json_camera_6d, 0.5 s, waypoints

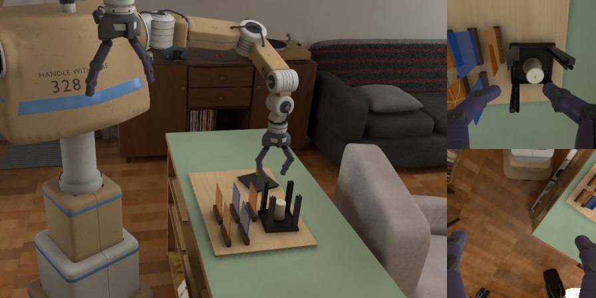R -216 -141 970, -7 89 46, 72 -27 64, 126, tips 0 -74 146, 0 74 147. L 163 75 1500, -4 91 41, 98 -5 20, 50, tips 0 33 146, 0 -33 147. Base. Camera 939, 6 -89 -46
{"right": {"position": [-0.216, -0.141, 0.970], "rotation": [-0.692, -0.371, 0.619, 0.719, -0.273, 0.639], "gripper": 0.126, "thumb": [0.000, -0.074, 0.146], "index": [0.000, 0.074, 0.147]}, "left": {"position": [0.163, 0.075, 1.500], "rotation": [-0.203, -0.411, 0.889, 0.978, -0.047, 0.202], "gripper": 0.050, "thumb": [0.000, 0.033, 0.146], "index": [0.000, -0.033, 0.147]}, "base": [0.000, 0.000, 0.000]}

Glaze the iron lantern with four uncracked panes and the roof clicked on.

{"right": {"position": [-0.216, -0.140, 0.970], "rotation": [-0.692, -0.371, 0.620, 0.719, -0.273, 0.639], "gripper": 0.126, "thumb": [0.000, -0.074, 0.146], "index": [0.000, 0.074, 0.147]}, "left": {"position": [0.101, 0.088, 1.544], "rotation": [-0.235, -0.380, 0.894, 0.971, -0.056, 0.232], "gripper": 0.002, "thumb": [0.000, 0.008, 0.141], "index": [0.000, -0.001, 0.139]}, "base": [0.000, 0.000, 0.000]}
